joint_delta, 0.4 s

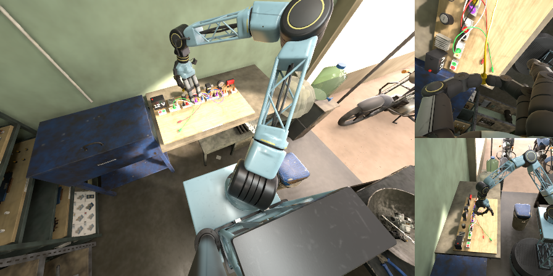R joints 44 49 75 102 133 -68 16, 703 82 281, 0 10 -100, -88 -47 -5, 5, tips 0 -16 157, 30 95 176, 0 13 159, -30 94 177. Torso joints 559. Camera 3 181 854, 49 -17 -86, -33 -94 0

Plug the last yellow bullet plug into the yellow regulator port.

R345530482474241401661495t500517490i500500500m500472480r500500500
